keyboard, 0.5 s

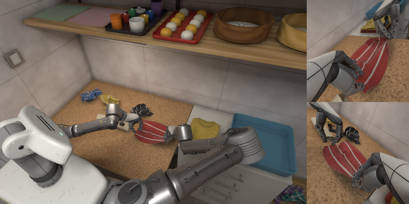R 32 953 647, -23 97 -8, -13 6 99, 0, tips 17 43 135, 26 50 134, 8 55 136, -11 47 60. L -156 955 737, 7 99 -16, -82 -3 -57, 18, tips 16 -33 134, 28 -67 137, 7 -68 136, -11 -44 70. Base. Camera 1806, -4 69 72, 100 5 0

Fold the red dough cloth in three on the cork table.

L> a4 f1 s10 i6 j3 z16 index -3 -3 0 middle 0 -2 0
